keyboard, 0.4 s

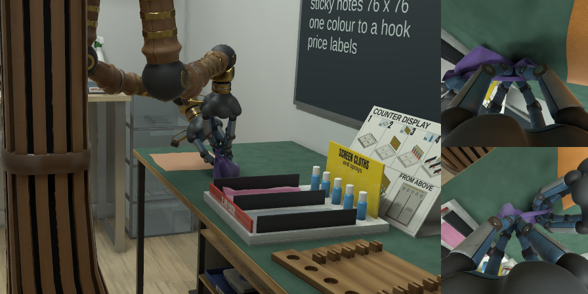R 14 432 1856, 1 100 9, 76 -6 64, 0, tips 0 -9 181, 8 1 183, -2 10 183, -13 3 181. L 32 502 1948, 54 72 -44, -48 69 53, 14, tips 0 16 179, 18 0 179, 0 -17 179, -16 0 180. Base. Camera 548, 1 23 97, 100 -4 0

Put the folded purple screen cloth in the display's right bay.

L> d1 f1 w1 x14 thumb 0 -7 0 index -6 0 0 middle 0 6 0 ring 8 0 0
